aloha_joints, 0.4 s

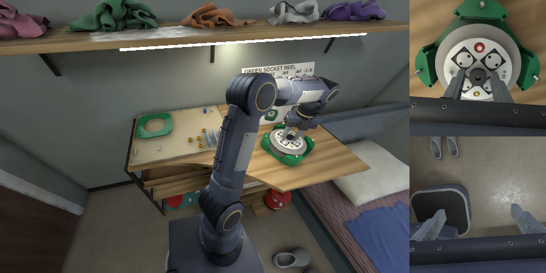R joints -12 -5 -24 109 -23 72 -5, 329 -348 842, 0 0 -100, 0 -100 0, 110. L joints 20 17 5 79 -21 79 56, 451 414 858, 0 0 -100, 94 -35 0, 42. Torso joints 295. Base. Head 78 47. Camera -12 78 1309, 14 67 -73, 98 -20 0
[0.356, 0.290, 0.079, 1.378, -0.365, 1.382, 0.982, 0.38, -0.217, -0.086, -0.418, 1.910, -0.396, 1.262, -0.088, 1.00, 0.295, 0.000, 0.000, 0.000, 1.370, 0.821]

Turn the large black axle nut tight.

[0.292, 0.290, -0.010, 1.378, -0.333, 1.376, 1.823, 0.38, -0.217, -0.085, -0.419, 1.912, -0.396, 1.260, -0.088, 1.00, 0.296, 0.000, 0.000, 0.000, 1.369, 0.821]
